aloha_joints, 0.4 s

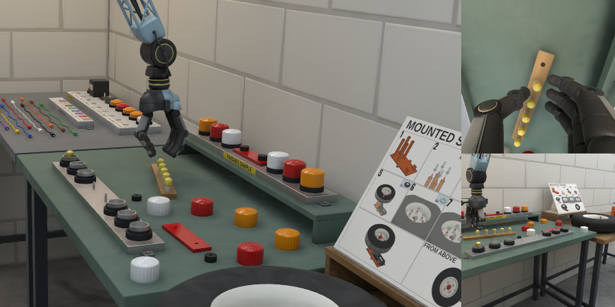R joints -30 82 -19 77 41 25 4, 761 209 932, 5 -2 -100, 97 -25 5, 31, tips 0 -28 176, 30 26 178, 0 26 178, -30 26 178. Torso joints 936. Camera -478 -1518 1448, 64 73 -24, 76 -65 5
[-0.516, 1.440, -0.323, 1.337, 0.722, 0.432, 0.062, 0.20, 0.000, -0.028, 0.176, 0.030, 0.026, 0.178, 0.000, 0.026, 0.178, -0.030, 0.026, 0.178, 0.936]

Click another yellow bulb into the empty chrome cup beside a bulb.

[-0.509, 1.489, -0.317, 1.291, 0.721, 0.423, 0.071, 0.21, 0.000, -0.029, 0.176, 0.030, 0.026, 0.178, 0.000, 0.027, 0.178, -0.030, 0.026, 0.178, 0.936]
